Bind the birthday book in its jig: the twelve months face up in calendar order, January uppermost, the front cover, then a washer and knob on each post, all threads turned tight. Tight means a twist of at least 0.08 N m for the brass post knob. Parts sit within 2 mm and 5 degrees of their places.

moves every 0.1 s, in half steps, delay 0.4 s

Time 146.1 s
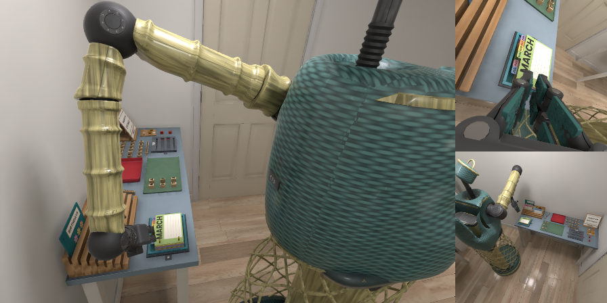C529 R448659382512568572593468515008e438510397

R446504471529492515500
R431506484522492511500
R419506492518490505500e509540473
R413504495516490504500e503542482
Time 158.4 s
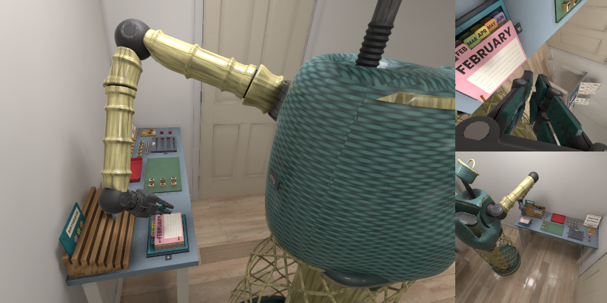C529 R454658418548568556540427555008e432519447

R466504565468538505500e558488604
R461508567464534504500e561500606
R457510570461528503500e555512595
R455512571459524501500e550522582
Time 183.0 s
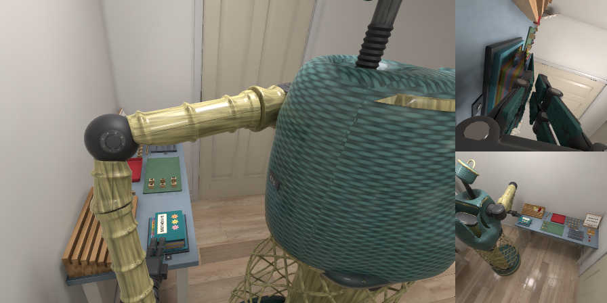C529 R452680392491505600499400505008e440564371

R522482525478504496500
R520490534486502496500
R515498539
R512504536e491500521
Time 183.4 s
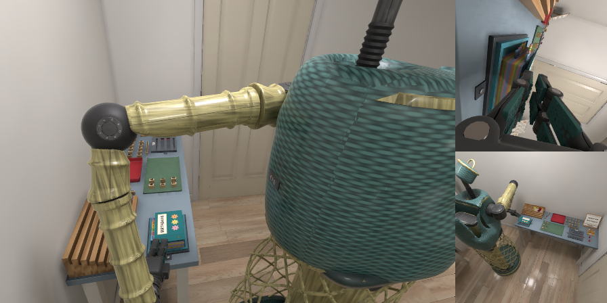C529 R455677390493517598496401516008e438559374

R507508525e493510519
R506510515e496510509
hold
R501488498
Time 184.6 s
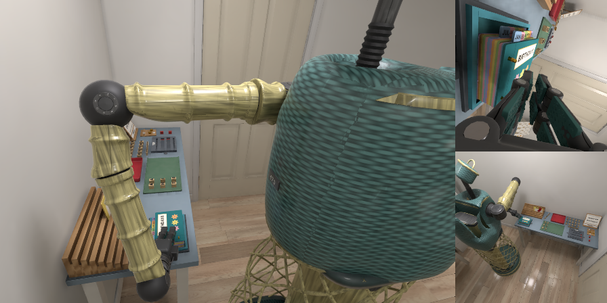C529 R460673399495525597494403524008e435548383

R498482501487508506500
R498464501477514508500e487436556
R497452503470520512500e484414583
R491446505463524517500e490400596
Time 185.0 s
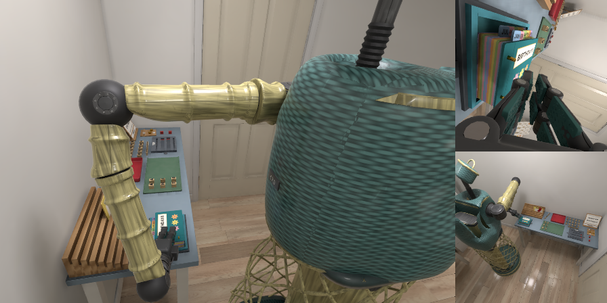C529 R461672399495525597494403525008e435548383

R489444505459526518512e495396616
R483446505457526518500e501400631
R477450506455528519500
R471456508455530519500
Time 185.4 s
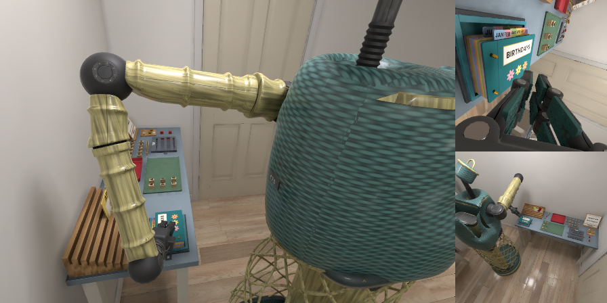C529 R460664400503543590506410542008e432535394

R465458510453530519500
R461460511453530519500e536444664
R460462511453528519500e543460669
R460464511453528519500
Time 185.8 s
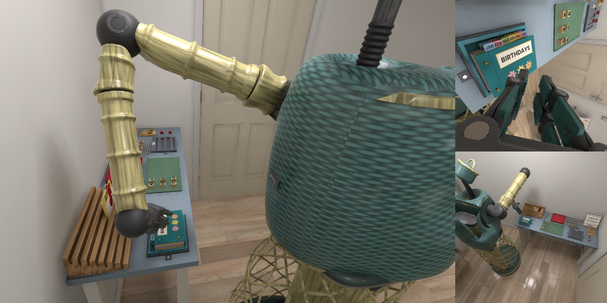C529 R456653401511570570529430565020e433513420

R460462511453530519500
R461462511455528519500
R467466509459524518500e564506638
R475476507471518514500e549514601
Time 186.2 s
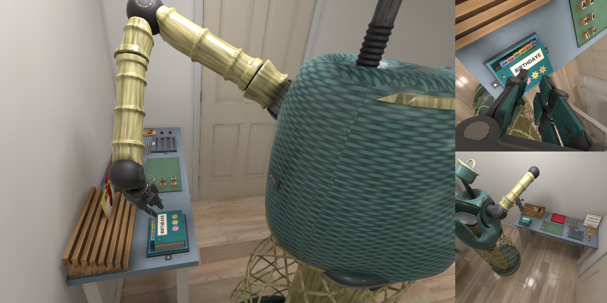C529 R447644403511592538553462576020e440501455

R484486502482512509500
R491494498491506505500
hold
hold
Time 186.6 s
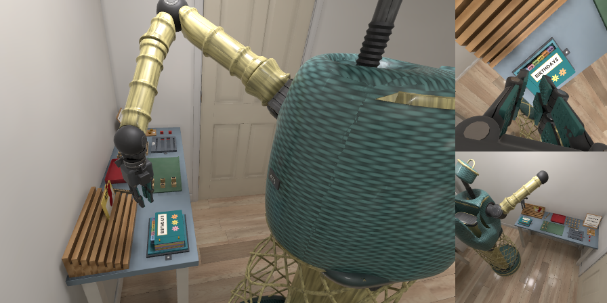C529 R439637405503600506571494571020e454499487

hold
E502500
E518499
E548496
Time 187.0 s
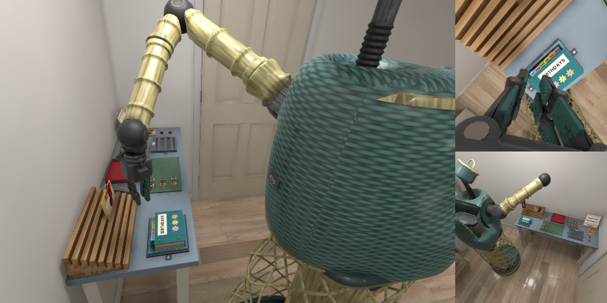C529 R437636405500600500573500568020e458500495

E581493
E603491
E606491
R500500498 E589492
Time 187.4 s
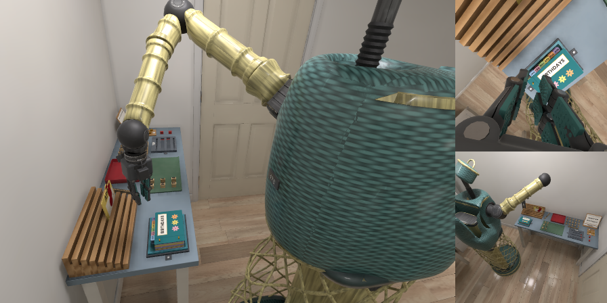C529 R437636406500600500573500568020e458500495

E556495
hold
hold
hold
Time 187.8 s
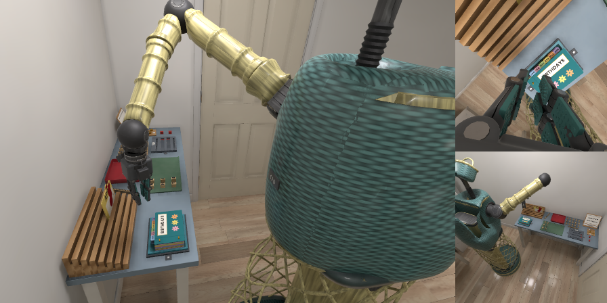C529 R437636406500600500573500568020e458500495

hold
hold
hold
B500500499
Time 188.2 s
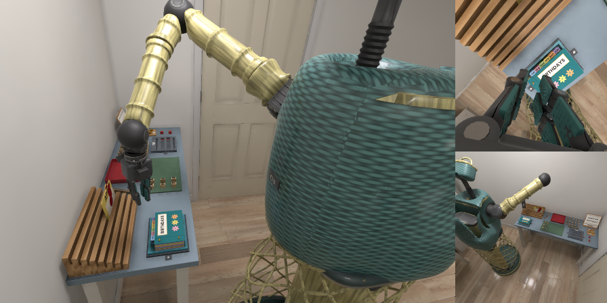C529 R437636405500600500573500568020e458500495

B500500496
B500500491
B500500484
B500500477
R501498503 B500500470
B500500464
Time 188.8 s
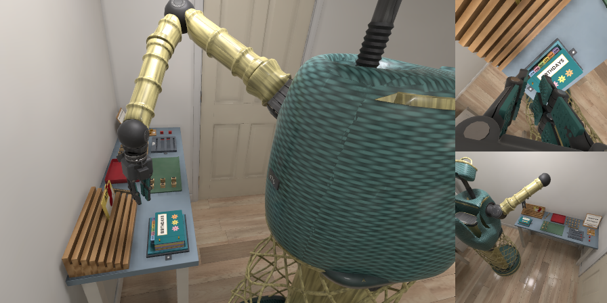C529 R438636407500600500574500567020e458500496

B500500458
B500500452
R502500500 B500500446
B500500441
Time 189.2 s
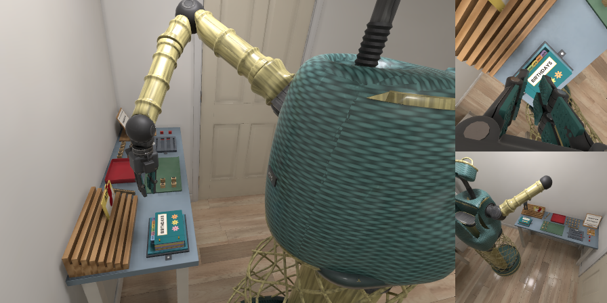C529 R440636418500600500579500561020e467500504

B500500437
B500500433
B500500428
B500500424
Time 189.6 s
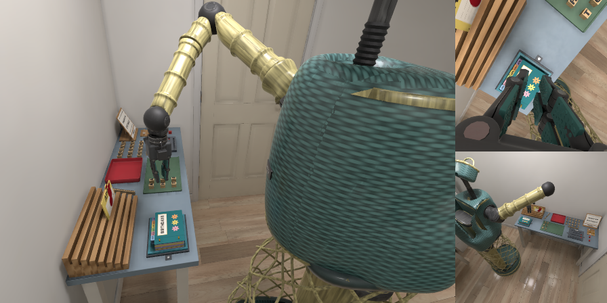C529 R448636440500600500587500549020e486500520

B500500423
B500500420
B500500418
B500500417
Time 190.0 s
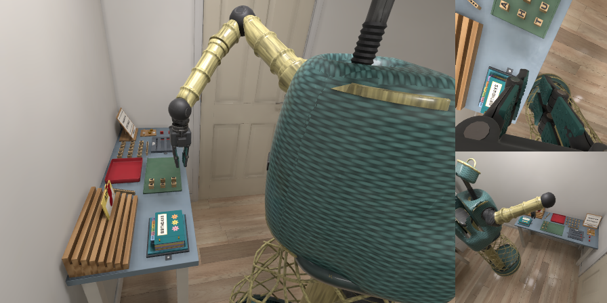C529 R464636467500600500596500529020e517500537

R502498499 B500500417
B500500416
B500500416
B500500417
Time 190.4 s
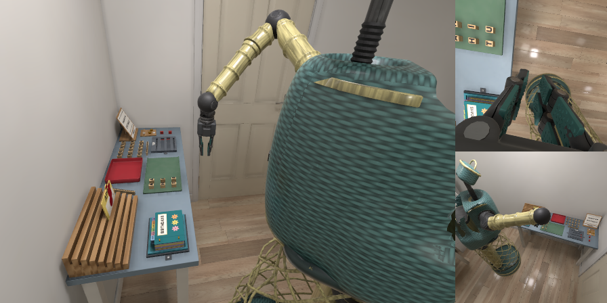C529 R490636494500600500600500505020e558500549

R499500498 B500500419
B500500421
B500500424
B500500426
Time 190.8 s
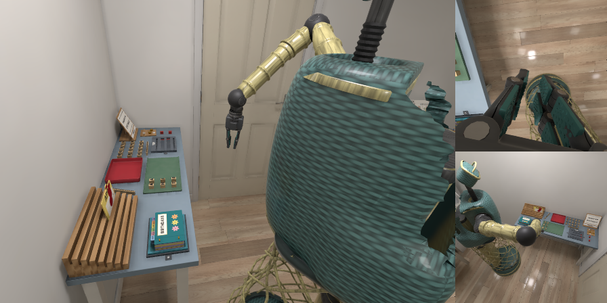C529 R523636515500600500598500480020e602500550

B500500430
B500500434
B500500439
R497500498 B500500444
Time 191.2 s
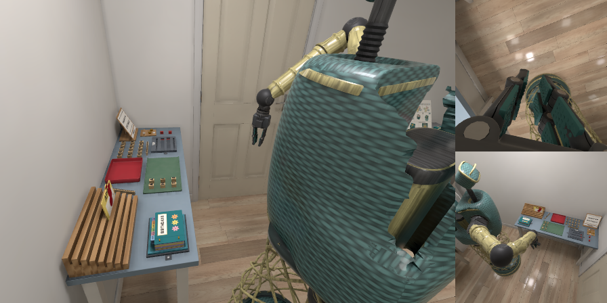C529 R557636526500600500590500457020e643500541

B500500450
B500500455
B500500461
R497498501 B500500467
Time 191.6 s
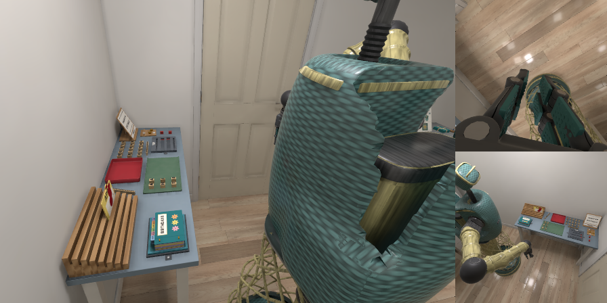C529 R586636529500600500580500440020e675500526

B500500474
B500500480
R496500499 B500500487
R496500499 B500500494
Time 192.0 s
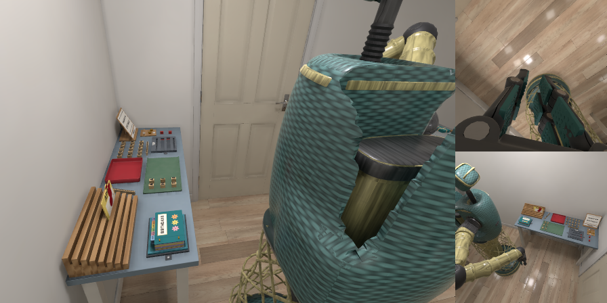C529 R606636527500600500572500430020e695500512

B503500498
B511500500
B520500500
B528500500
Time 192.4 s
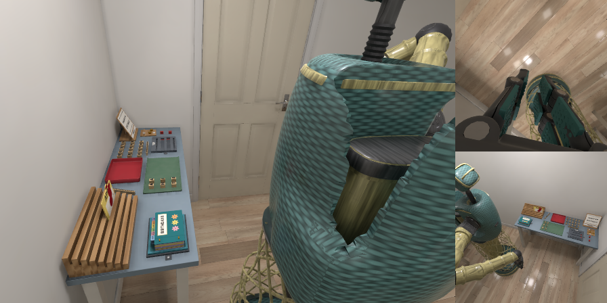C529 R613636526500600500568500427020e703500505

B537500500
B545500500
B551500499
B556500499
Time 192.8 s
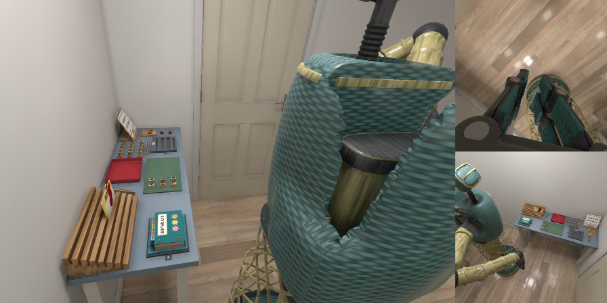C529 R612635532500600501568501426020e702500510

B561500499
B564500499
B564500499
B563500499
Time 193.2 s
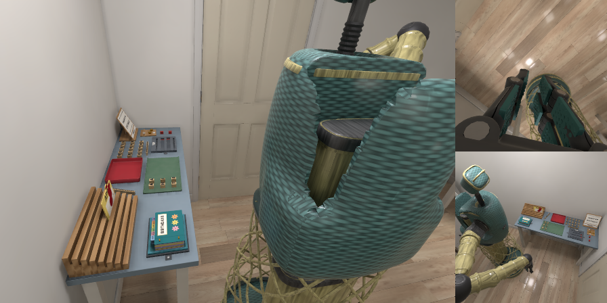C529 R608636552500600501568500426020e698500528

B562500499
B559500499
B554500500
B548500500
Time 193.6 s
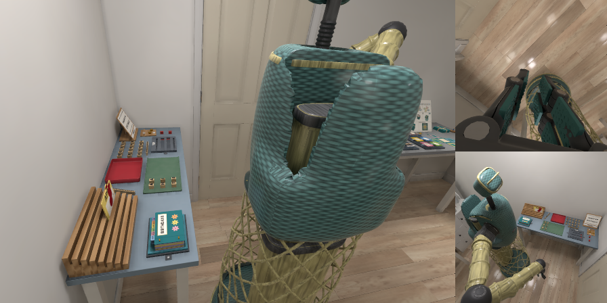C529 R603636579500600500567500426020e693500554

B540500499
B532500499
B523500500
B514500500
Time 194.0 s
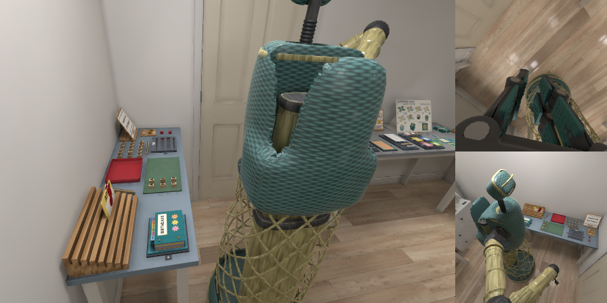C529 R598636603500600500567500426020e688500579

B505500501
B500500507
B499500515
B500500524
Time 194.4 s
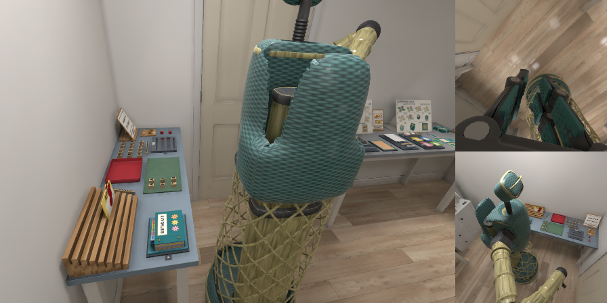C529 R596636616500600500567500426020e685500593

R494502504 B500500533
B499500542
B499500550
R497498497500498500500 B500500556
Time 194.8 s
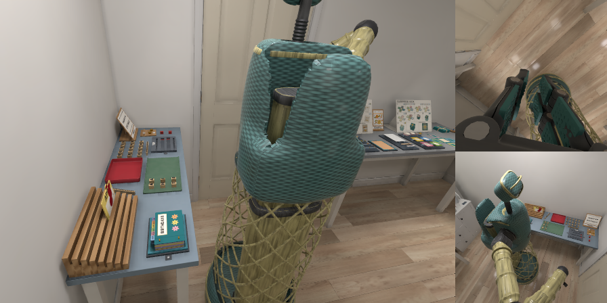C529 R591635616500600501569500428020e682500597

B500500563
B500500569
B500500573
B500500577
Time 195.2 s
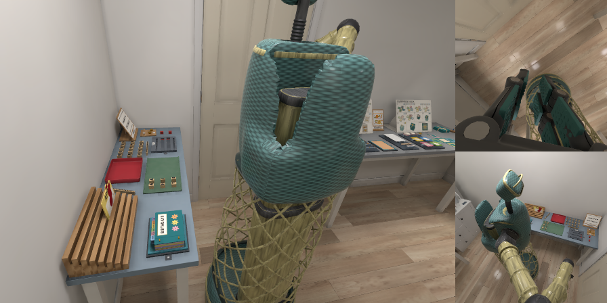C529 R571636618500600500579500438020e665500610

B500500579
R497498497 B500500580
B500500580
B500500580
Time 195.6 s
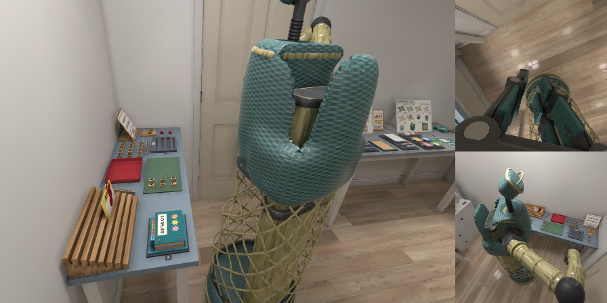C529 R538636616500600500590500457020e634500627

B500500578
B500500576
B500500571
B500500566
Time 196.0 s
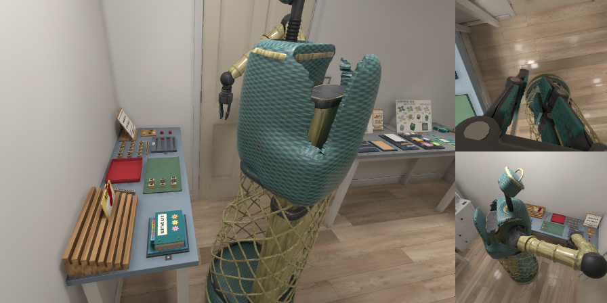C529 R503636605500600500598500480020e593500639

B500500560
R503498501 B500500553
B500500546
B500500538
